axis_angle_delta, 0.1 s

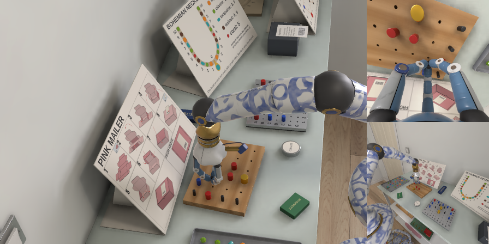R 598 -80 879, 1 -1 -100, 61 79 0, 4, tips 0 -9 146, 9 6 146, -9 5 146. Camera 642 924 2017, 1 -74 -67, -99 7 -10

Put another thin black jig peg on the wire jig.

position: -1.4 -1.3 2.5; rotation: -0.08 0.97 -0.21 0.1; gripper: 0.0; thumb: 0.0 0.9 -0.5; index: -1.2 -0.7 -0.8; middle: 1.3 -0.7 -0.8
